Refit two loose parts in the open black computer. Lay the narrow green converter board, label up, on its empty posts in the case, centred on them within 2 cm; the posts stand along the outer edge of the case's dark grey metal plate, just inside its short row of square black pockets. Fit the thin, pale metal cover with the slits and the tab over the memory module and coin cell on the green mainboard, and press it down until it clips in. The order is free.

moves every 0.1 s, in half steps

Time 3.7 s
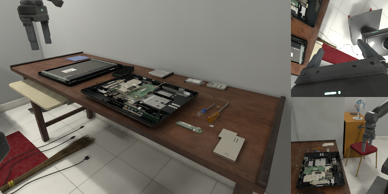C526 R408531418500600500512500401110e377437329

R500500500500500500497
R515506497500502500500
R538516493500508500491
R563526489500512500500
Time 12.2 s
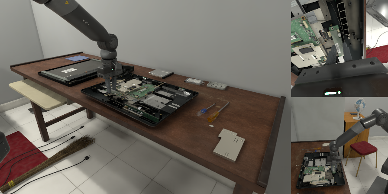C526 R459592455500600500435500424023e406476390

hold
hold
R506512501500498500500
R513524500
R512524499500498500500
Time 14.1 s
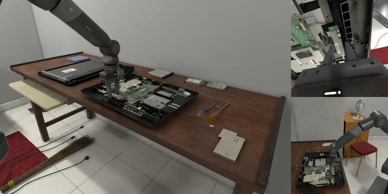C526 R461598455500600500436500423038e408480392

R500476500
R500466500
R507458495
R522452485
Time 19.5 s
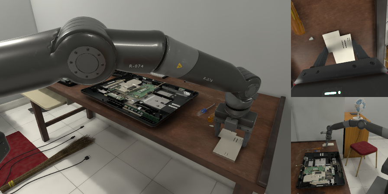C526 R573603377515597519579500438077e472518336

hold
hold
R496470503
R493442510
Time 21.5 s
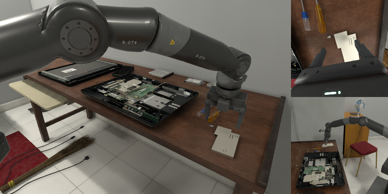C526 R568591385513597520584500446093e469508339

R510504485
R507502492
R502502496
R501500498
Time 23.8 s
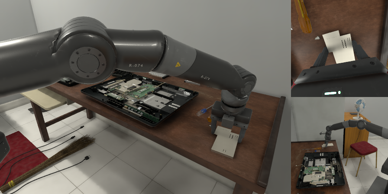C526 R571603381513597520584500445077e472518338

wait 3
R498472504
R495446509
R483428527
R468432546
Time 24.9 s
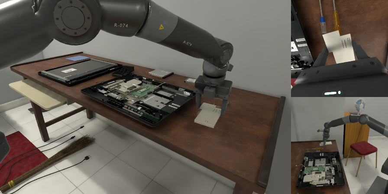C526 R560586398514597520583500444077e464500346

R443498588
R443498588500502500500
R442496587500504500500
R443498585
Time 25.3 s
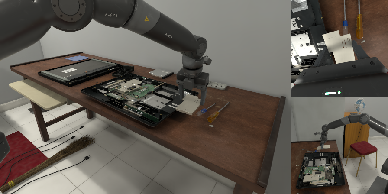C526 R546586419514597519581500442077e458496356

R444498586500502500500
R444500586499502502500
R443498588500504500500
R442498587
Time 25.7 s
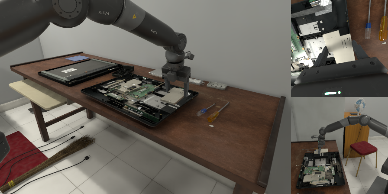C526 R534586438515597519580500440077e451496367

R442496587500502500500
R444498586500504500500
R444498586
R443498588502502501500
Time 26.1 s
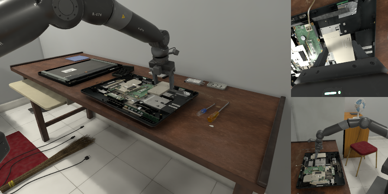C526 R521585457515597518579499438077e444498378

R443498588502504501500
R444500586
R445508581500502500500
R450516575500502500500
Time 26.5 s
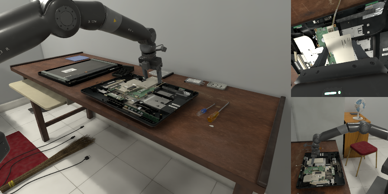C526 R508586476515597519577500436077e438506389

R462526557
R478530536
R490524519
R496516507
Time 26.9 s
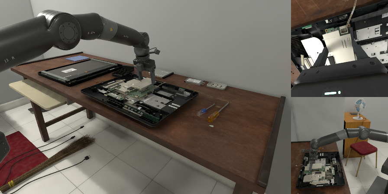C526 R503592485515597518577500436077e435515395

R499506502
R497504501
hold
hold
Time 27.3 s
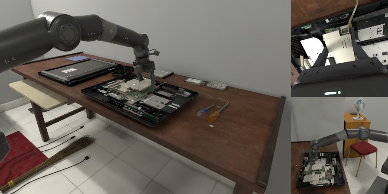C526 R502593485515597519577500436077e435515395

R500500500
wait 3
R502510496500502500500
R501520494
R500522496500502500500
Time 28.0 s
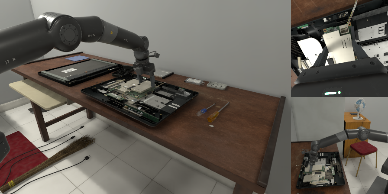C526 R502596485516597518576500435077e435516395

R500514500
R500512500
R498508499
R497506501
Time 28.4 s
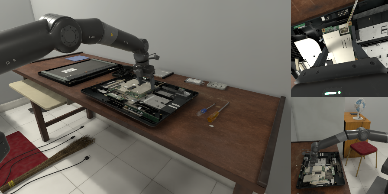C526 R502598485516597518576500435077e435517395

R497502501
R498502499
hold
hold
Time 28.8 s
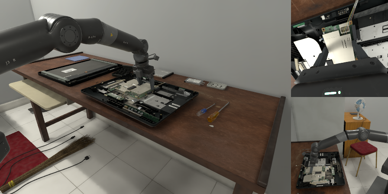C526 R502599485515597518576500435077e435517395

hold
hold
R500500500500500500510
R500500500500500500509
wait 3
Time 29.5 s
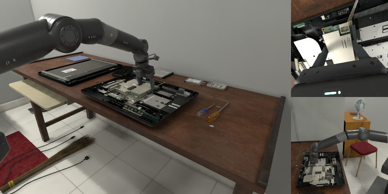C526 R502599485515597518576500435085e435517395

hold
R500496500
R500486500
R501474498500500500484
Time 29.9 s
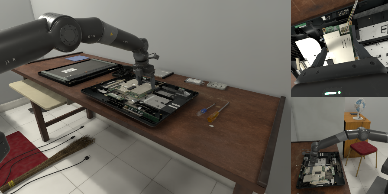C526 R502597485516597518576500435082e435516395

R503474490497500501500
R505480482496500503460
R506490481495500504460
R506498481495500504460
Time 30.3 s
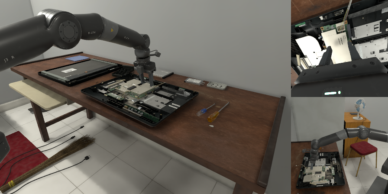C526 R503593482514598516576500435052e436514394

R505504482495500504460
R505504487496498503460
R503506490496498503466
R502506492496500503500
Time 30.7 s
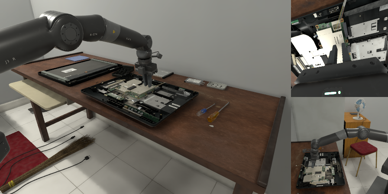C526 R504595478511599513576500436012e437515393

R501506494
R502508496499500502500
R501508498
R500510500
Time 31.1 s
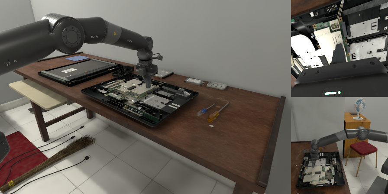C526 R504596478510599512576500436000e438517393

R498510499
R498512499
R498512499
R498518499
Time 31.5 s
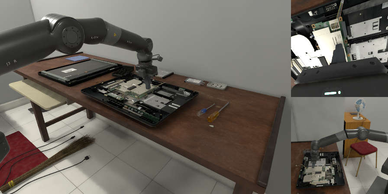C526 R504598478510599512576500435000e438517393

R496520498
R496524498
hold
hold
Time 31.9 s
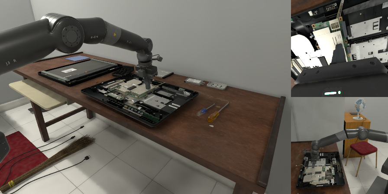C526 R504598478511599513576500435000e438516393

R497524496
hold
R499522497
R498514499
R500504500
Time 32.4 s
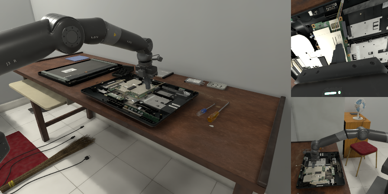C526 R504598478510599512576500435000e438517393

R500492500
R500478500500500500510
R500458500
R496448498500500500531
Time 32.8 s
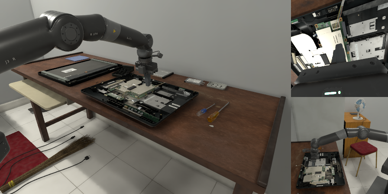C526 R504592478510599512576500435000e437515393

R485434490
R472424480500500500540
R461424475500500500540
R456436472500500500540
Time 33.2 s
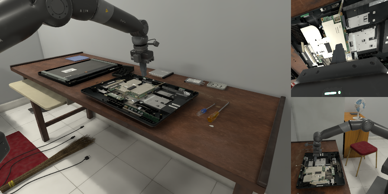C526 R497577473510599512576500435003e434498388

R461452475500500500540
R472466480499500502540
R483482489499500502540
R495494497500500500540
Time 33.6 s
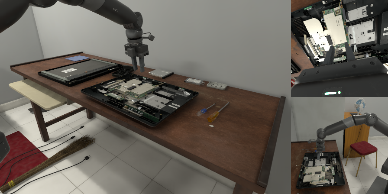C526 R492570470510599512576500435039e429486384

R500500500498500499535
hold
hold
hold
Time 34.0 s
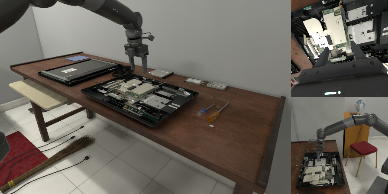C526 R492570470511599512576499435069e429486384

hold
hold
R500498500
hold
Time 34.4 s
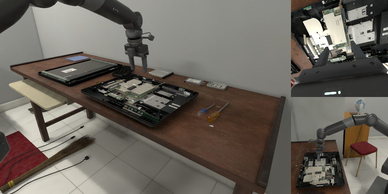C526 R492570470511599512576499435069e429486384

hold
hold
hold
hold
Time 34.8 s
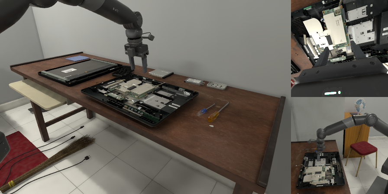C526 R492570470511599512576499435069e429486384

done
